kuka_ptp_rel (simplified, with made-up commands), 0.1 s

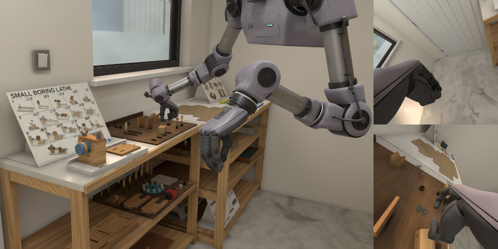R joints -10 44 65 21 -88 135, 190 -697 53, 0 0 -100, -83 -56 0, 13, tips 16 27 108, 23 66 109, 5 44 75, -11 40 66, -27 38 59. L joints -20 10 135 0 -80 0, 345 321 213, -3 16 -99, -100 5 4, 0, tips 14 -41 123, 21 -51 125, 5 -50 125, -11 -51 122, -29 -52 109. Torso joints 787. Base. Camera 645 990 493, -31 -92 -25, -95 31 4

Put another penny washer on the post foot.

R: PTP_REL {A1 -0.30, A2 0.14, A3 -0.06, A4 0.46, A5 0.51, A6 0.38}
R: GRIP(12.7)
L: PTP_REL {A1 -0.06, A2 0.03, A3 0.02, A4 0.01, A5 0.02, A6 0.03}
L: GRIP(0.3)
